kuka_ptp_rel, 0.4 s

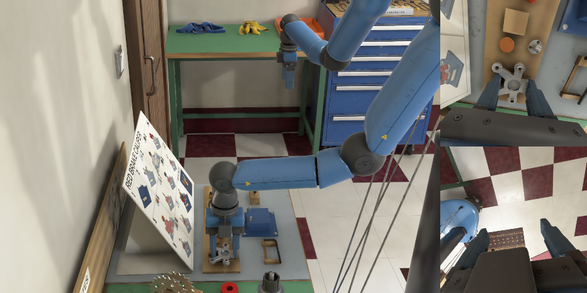R joints 72 27 75 0 -102 -72, 242 -703 175, 0 0 -100, 0 -100 0, 94. L joints -11 16 65 0 -81 100, 519 134 31, 0 0 -100, -100 1 0, 45. Torso joints 836. Base. Camera 556 1164 881, -2 -88 -47, -100 3 -1

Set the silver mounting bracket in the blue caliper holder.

L: PTP_REL {A1 0.10, A2 -0.39, A3 1.89, A4 -0.01, A5 -1.50, A6 -0.10}
L: GRIP(35.2)
